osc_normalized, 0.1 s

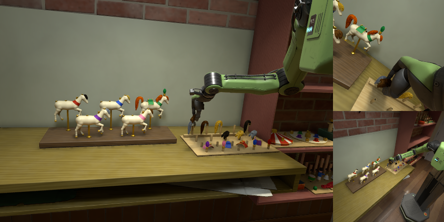R 387 -504 129, 4 -18 -98, 41 -89 18, 12, tips 15 27 124, 16 63 125, 6 44 67, -10 40 59. Base. Camera 305 553 412, 20 -95 -25, -97 -22 7

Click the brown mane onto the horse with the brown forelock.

[0.052, -0.014, 0.099, -0.025, -0.005, -0.031, 1.00, 0.000, 0.000, 0.000, 0.000, 0.000, 0.000, 0.000, 0.000, -0.009, 0.000, 0.000, 0.000, 0.000, 0.000, 0.000]
